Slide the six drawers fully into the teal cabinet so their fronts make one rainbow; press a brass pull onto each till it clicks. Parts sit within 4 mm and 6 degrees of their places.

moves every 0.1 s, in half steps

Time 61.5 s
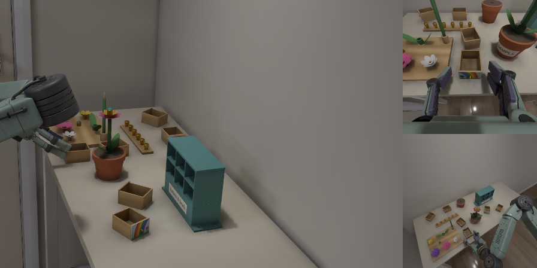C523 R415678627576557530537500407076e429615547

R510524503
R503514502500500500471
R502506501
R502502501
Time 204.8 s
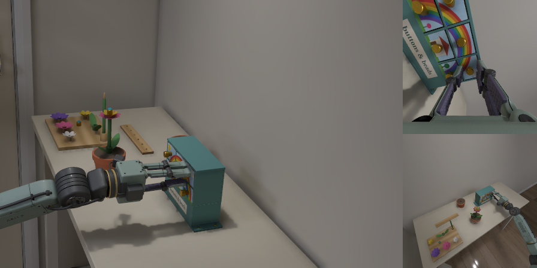C523 R499658553592501539511403477028e356684522

R469500486508500509540
R466498487518502517540
R469492489531504530540e472460468
R474488494540504539533e481444468
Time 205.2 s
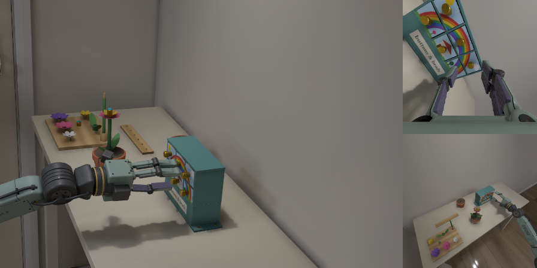C523 R492658550592508538522410464056e350681516

R476484498543506546500
R479482500543510546500
R481480501543514546500
R480482502544516544500e499442486
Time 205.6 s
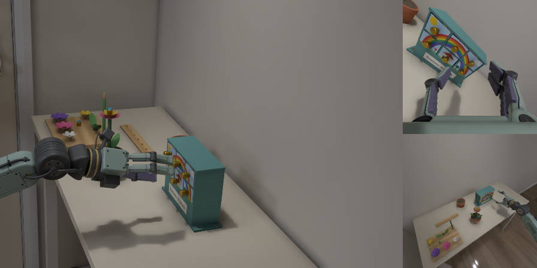C523 R487654550589526537545437437080e349668512

R479482504544518544500e500442488
R477482503541520545500e502442492
R479482504539522544500e505446496
R480486502533522538500e504454498
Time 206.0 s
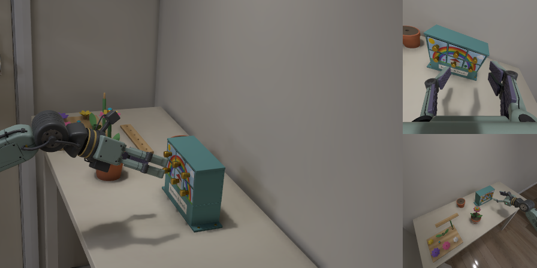C523 R483650551583544535548476415080e349656510

R486492501523516525500e501470498
R490494501513508514500
R496480519506500506500e533544519
R498474520506502506500e576622556
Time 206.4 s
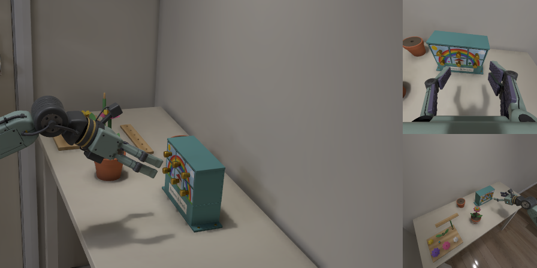C523 R480647552580550534544492410080e352656511

R492504491508508509500e582648578
R488518477507510511500e554606566
R486510485505508507500e530554540
Re512522519
